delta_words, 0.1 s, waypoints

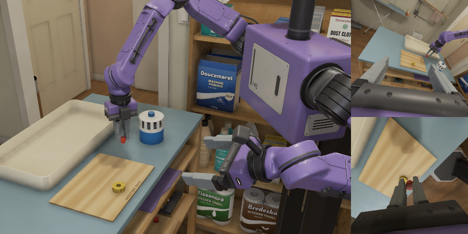R -163 637 1081, -1 100 -1, 89 1 46, 18. L 60 442 655, -78 32 53, 45 -29 84, 94. Base. Camera 805, 1 46 89, 100 -2 0

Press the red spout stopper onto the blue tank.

R right 7 down 3 away 49 tipaway 1 close 18 L right 0 tipaway 0 B500500500
